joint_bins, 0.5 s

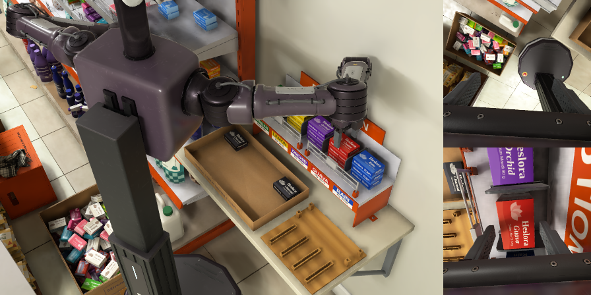R joints 100 67 -121 87 -68 5 43, 467 -442 1051, 0 0 -100, 91 -41 0, 68. L joints 103 86 -126 141 -74 -18 142, 260 290 1058, 0 0 -100, 0 -100 0, 110. Torso joints 924. Base. Camera -718 -750 2240, 58 39 -72, 52 -86 -5

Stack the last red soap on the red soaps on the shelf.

149 194 141 204 91 101 137 157 128 128 128 128 128 128 128 255 128 128 128 128
